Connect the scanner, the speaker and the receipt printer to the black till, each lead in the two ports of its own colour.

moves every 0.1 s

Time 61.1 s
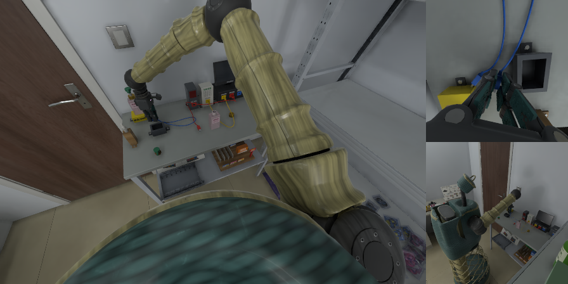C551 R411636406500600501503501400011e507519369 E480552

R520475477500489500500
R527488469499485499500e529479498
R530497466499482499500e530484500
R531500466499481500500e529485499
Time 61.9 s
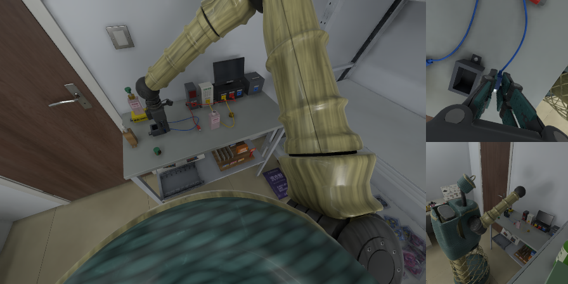C551 R435633378500600501550501414011e529503366 E480552

R516525482499489499500
R507529492499493500500
R501525498
R500516500500499500515e495510505
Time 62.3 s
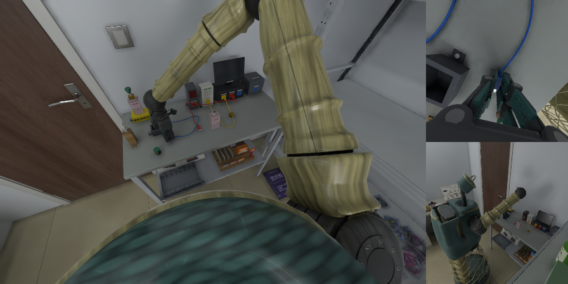C551 R438644375500600500558500418011e529506368 E480552

R500507500e498505503
Re499502501
hold
R500498500
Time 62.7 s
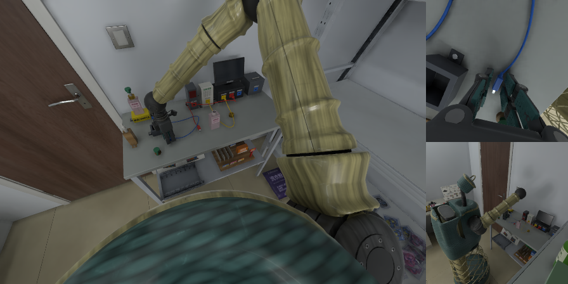C551 R438645375500600500558500419026e528508369 E480552

R501492499501500500500
R502485498503500502516
R504483498511500507500e504469481
R507484498518500513500
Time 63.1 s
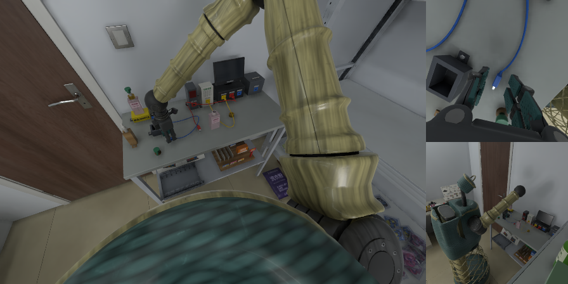C551 R439640374493599511557513419042e530500364 E480552

R508487496518500513500
R507491495514500510500e479461464
R506496496511500508500e486477477
R507499498509500507500e498491491
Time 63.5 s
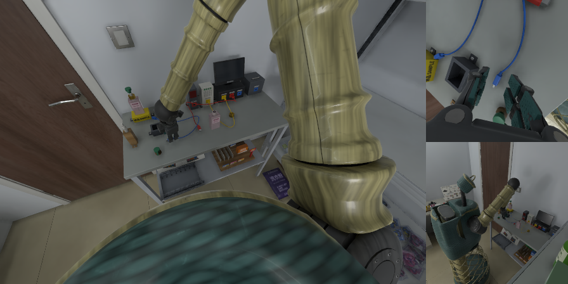C551 R443637373478593531554538425042e523484351 E480552

R507498498508500506500e509500502
R504498498e509503505
Re504502503
hold
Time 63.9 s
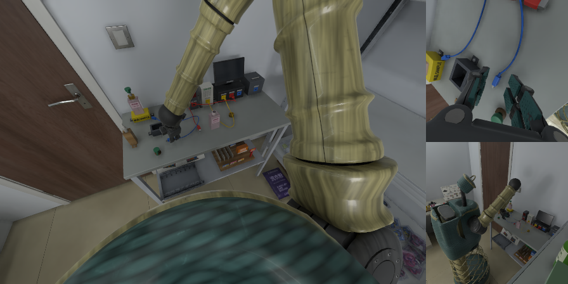C551 R444636372475590536552544427042e526484351 E480552

R499500500
R500500500500500500477
R501502500500501500500
R501506500500502500500
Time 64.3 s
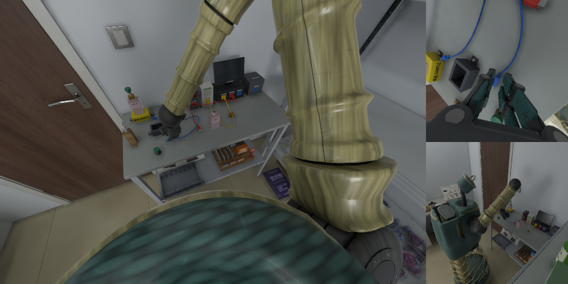C551 R444637372475590536551544426019e526485352 E480552

R501511500500504500500
R502515501501506500500
R501515503501507500500
R500513504500506500500
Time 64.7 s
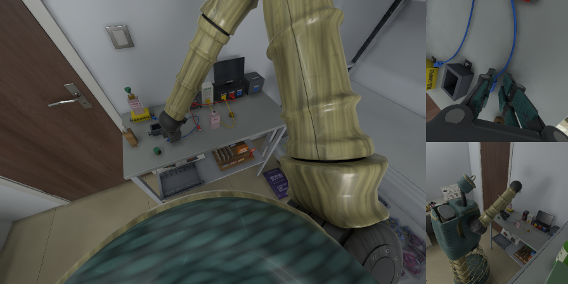C551 R445643373478590539545544422019e524490356 E480552

R499510503500504500500
R499507501500502500500
R499505501
hold
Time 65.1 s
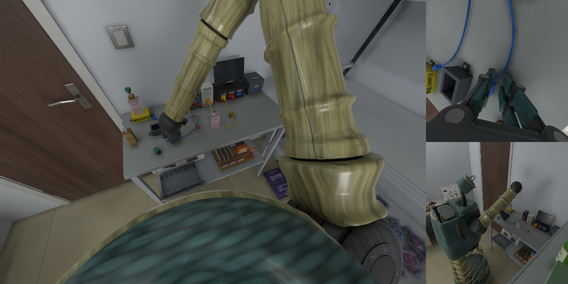C551 R444644374479589539542545421019e523493358 E480552

hold
hold
R499504502
R498504504
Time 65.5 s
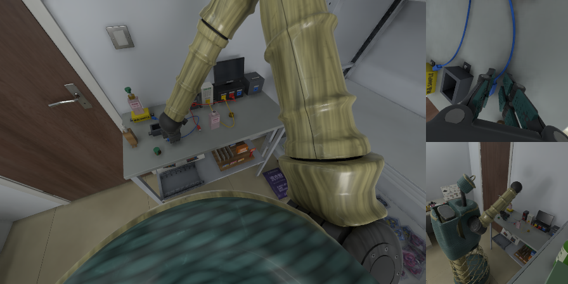C551 R444644374479589539542545421019e524493358 E480552

R497505506
R497506506
R497507505
R498507504498500498496
